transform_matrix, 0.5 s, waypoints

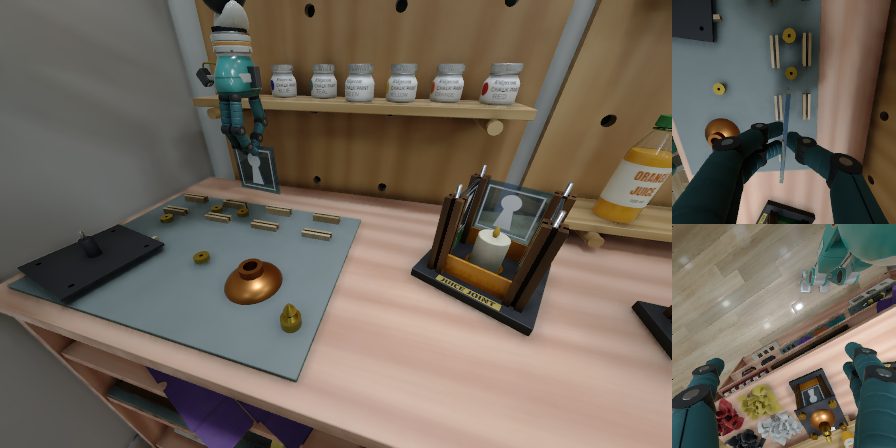R 270 -326 386, 0 0 -100, 0 100 0, 126, tips 0 -75 146, 12 74 147, -12 74 147. L 402 528 190, 1 0 -100, 92 39 1, 0, tips 0 9 145, 12 -7 147, -12 -7 146. Base. Head 45 32. Camera 172 63 318, 60 60 -53, 71 -71 0
right matrix: -1.000 -0.002 0.000 0.270 -0.002 1.000 0.001 -0.326 0.000 0.001 -1.000 0.386; gripper: 0.126; thumb: 0.000 -0.075 0.146; index: 0.012 0.074 0.147; middle: -0.012 0.074 0.147
left matrix: -0.386 0.922 0.011 0.402 0.922 0.386 0.001 0.528 -0.003 0.010 -1.000 0.190; gripper: 0.000; thumb: 0.000 0.009 0.145; index: 0.012 -0.007 0.147; middle: -0.012 -0.007 0.146
base: 0.000 0.000 0.000
head: 0.785 0.559

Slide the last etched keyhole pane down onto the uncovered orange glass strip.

left matrix: -0.246 0.969 -0.019 0.436 0.969 0.246 -0.010 0.354 -0.005 -0.021 -1.000 0.257; thumb: 0.000 -0.006 0.138; index: 0.012 0.005 0.141; middle: -0.012 0.003 0.142
head: 0.783 0.559
